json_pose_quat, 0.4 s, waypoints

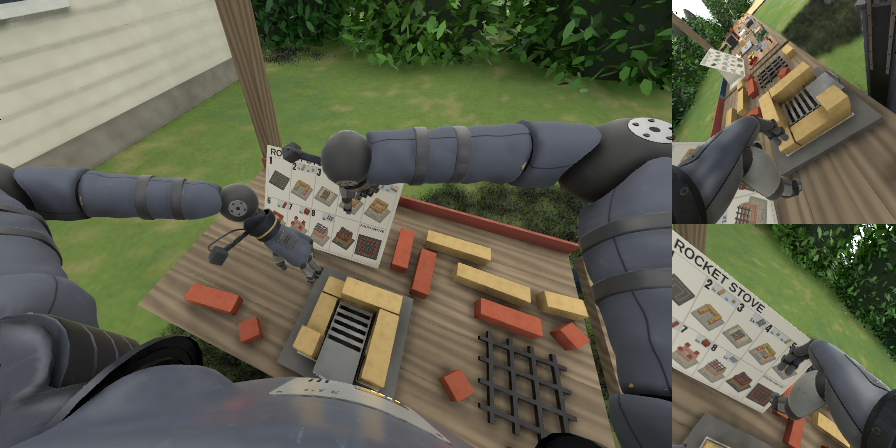R 482 52 1075, -1 0 -100, 99 -16 -1, 35, tips 15 23 124, 23 73 125, 6 73 125, -10 40 65, -21 39 59. L 338 158 951, 0 0 -100, 16 99 1, 61, tips 15 -8 125, 24 -85 126, 6 -85 126, -10 -40 66, -21 -39 59. Base. Camera 123 16 1464, 59 12 -80, 21 -98 0
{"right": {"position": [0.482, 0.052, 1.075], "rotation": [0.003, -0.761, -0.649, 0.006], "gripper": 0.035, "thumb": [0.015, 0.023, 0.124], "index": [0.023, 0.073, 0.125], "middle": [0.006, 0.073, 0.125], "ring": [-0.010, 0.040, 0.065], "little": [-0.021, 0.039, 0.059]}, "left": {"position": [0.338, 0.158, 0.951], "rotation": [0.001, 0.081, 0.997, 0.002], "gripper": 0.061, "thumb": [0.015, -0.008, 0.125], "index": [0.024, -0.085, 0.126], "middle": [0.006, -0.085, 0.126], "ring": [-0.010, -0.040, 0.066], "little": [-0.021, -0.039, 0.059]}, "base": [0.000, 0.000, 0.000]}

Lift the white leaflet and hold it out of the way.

{"right": {"position": [0.595, 0.118, 1.112], "rotation": [0.004, -0.755, -0.656, 0.001], "gripper": 0.042, "thumb": [0.015, 0.019, 0.124], "index": [0.024, 0.075, 0.125], "middle": [0.007, 0.075, 0.125], "ring": [-0.010, 0.041, 0.066], "little": [-0.021, 0.039, 0.060]}, "left": {"little": [-0.022, -0.039, 0.059]}}
